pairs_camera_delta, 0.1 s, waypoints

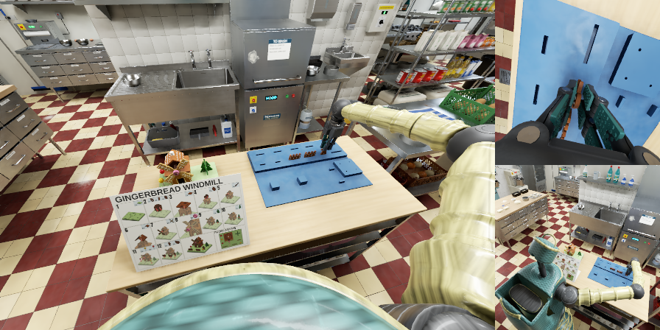R 451 -107 1006, 0 70 71, 23 69 -69, 14. Base. Head -8 45. Camera 1565, 0 -70 -71

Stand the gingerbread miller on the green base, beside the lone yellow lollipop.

position x=+0 y=-1 z=+0 rotation rx=+0.1 ry=+0.0 rz=+0.0 grip=-14 | head pan=-0.1 tilt=+0.0
